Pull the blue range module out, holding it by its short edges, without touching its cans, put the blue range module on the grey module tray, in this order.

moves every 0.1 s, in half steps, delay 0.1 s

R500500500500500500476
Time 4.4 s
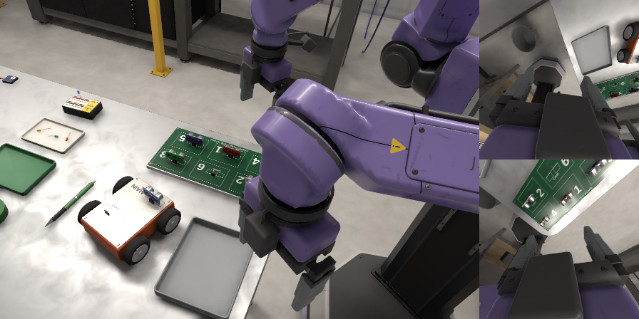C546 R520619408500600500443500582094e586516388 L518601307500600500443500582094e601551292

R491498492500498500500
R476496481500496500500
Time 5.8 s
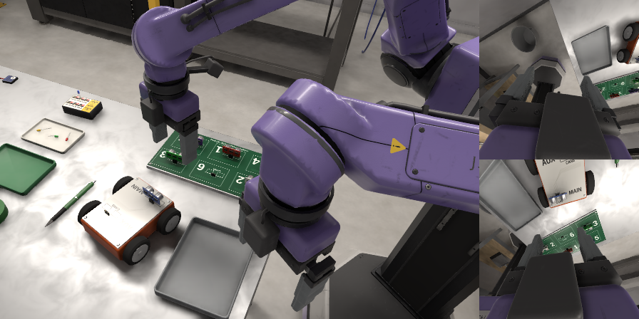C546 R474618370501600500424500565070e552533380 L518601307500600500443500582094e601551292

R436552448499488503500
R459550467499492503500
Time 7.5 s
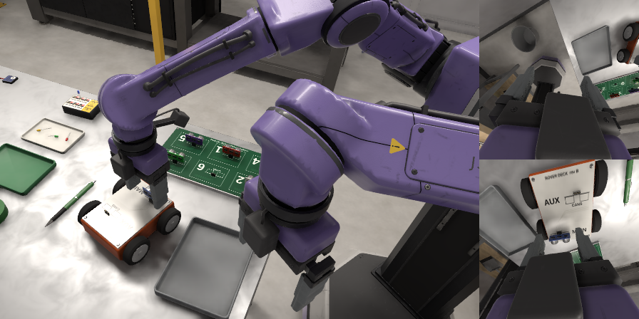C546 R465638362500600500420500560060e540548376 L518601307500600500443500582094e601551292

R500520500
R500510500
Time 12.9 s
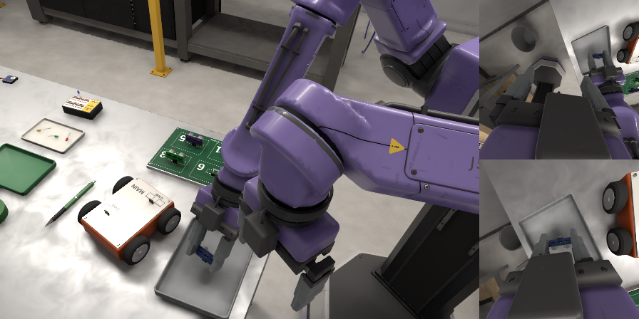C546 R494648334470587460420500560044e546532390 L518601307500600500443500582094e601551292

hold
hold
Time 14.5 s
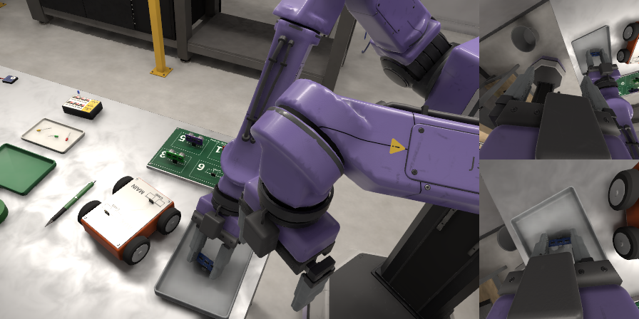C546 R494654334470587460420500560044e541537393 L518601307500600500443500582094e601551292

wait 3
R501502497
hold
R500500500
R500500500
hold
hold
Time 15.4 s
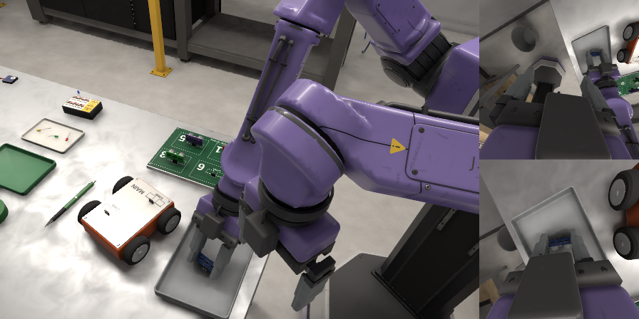C546 R494654334470587460420500560044e541537393 L518601307500600500443500582094e601551292

hold
hold
R500500500500500500526
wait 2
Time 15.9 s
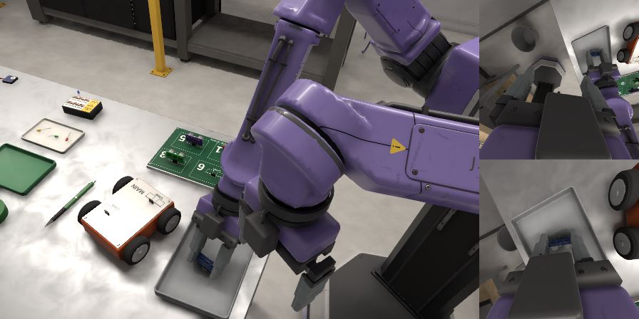C546 R494654334470587460420500560069e541537393 L518601307500600500443500582094e601551292

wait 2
R502492499
R503480501
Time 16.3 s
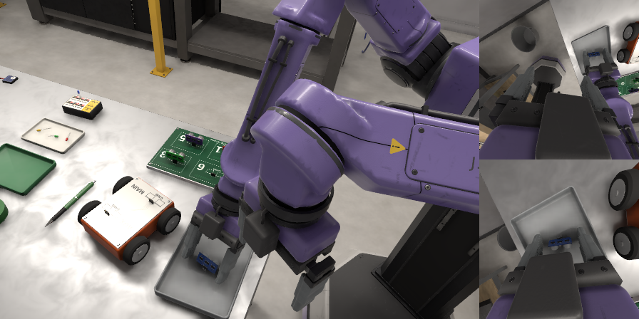C546 R494654334470587460420500560070e541537393 L518601307500600500443500582094e601551292

R506458506
R508436510
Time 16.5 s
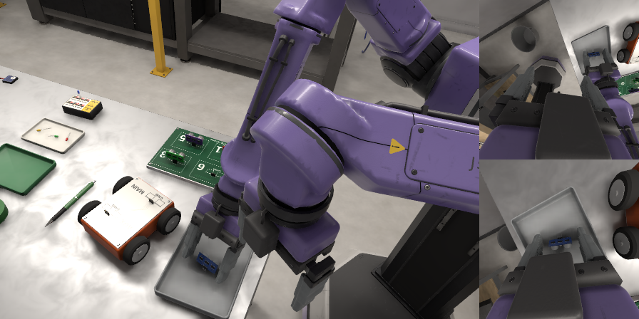C546 R494652334470587460420500560070e543535392 L518601307500600500443500582094e601551292

R511418515
R515406518
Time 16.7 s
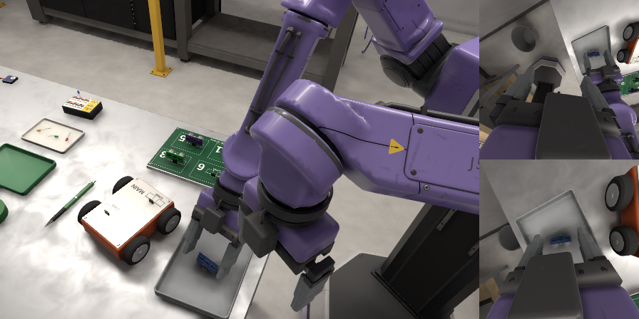C546 R495647335470586460420500560070e548530392 L518601307500600500443500582094e601551292

R515408518
R513416519
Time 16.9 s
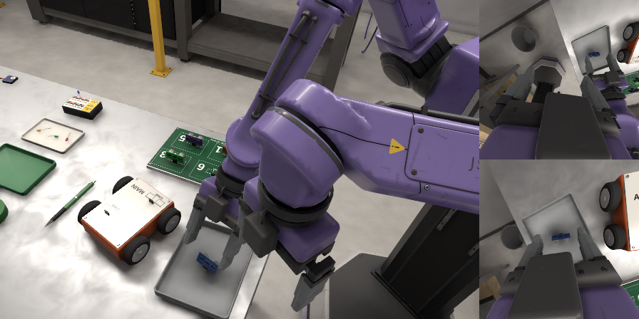C546 R496640336470586460420500560070e555526391 L518601307500600500443500582094e601551292

R511432515
R508450512
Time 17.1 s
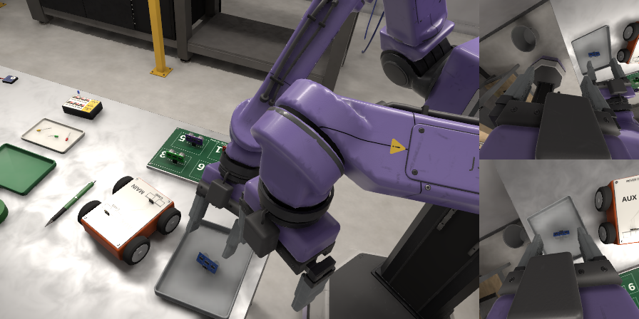C546 R497633338469586460420500560070e561522391 L518601307500600500443500582094e601551292

R504468507
R501482504
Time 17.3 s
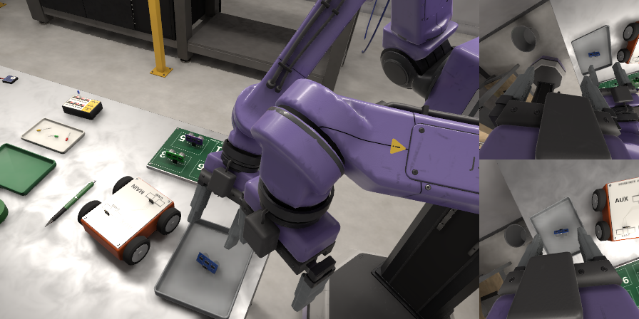C546 R497629339470586460420500560070e564521391 L518601307500600500443500582094e601551292

R501492502
hold
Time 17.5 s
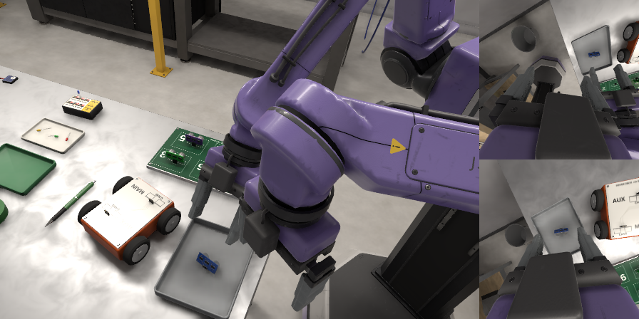C546 R498628339470587460420500560070e565521391 L518601307500600500443500582094e601551292

hold
hold
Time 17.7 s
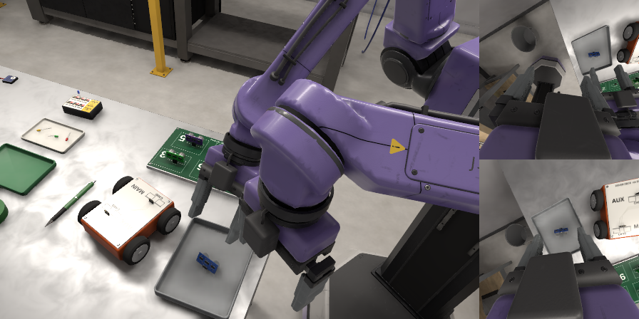C546 R498628339470587460420500560070e565520391 L518601307500600500443500582094e601551292

hold
hold
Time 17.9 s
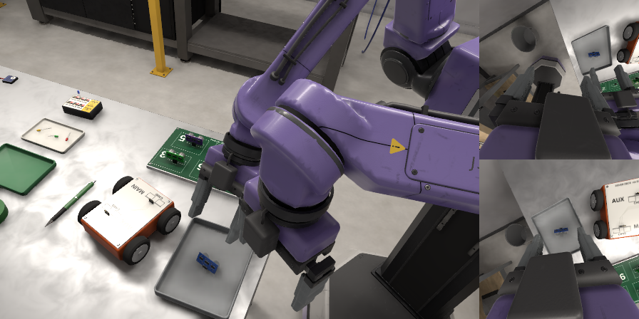C546 R498628339470587460420500560070e565520391 L518601307500600500443500582094e601551292

hold
hold
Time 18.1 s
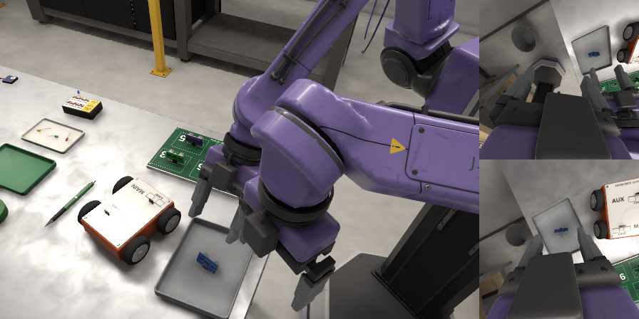C546 R498628339470587460420500560070e565520391 L518601307500600500443500582094e601551292

hold
hold
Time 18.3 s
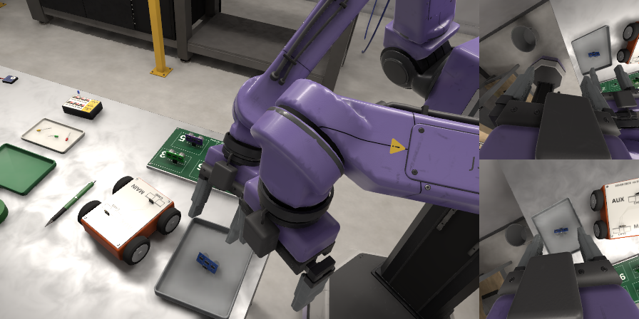C546 R498628339470587460420500560070e565520391 L518601307500600500443500582094e601551292

done
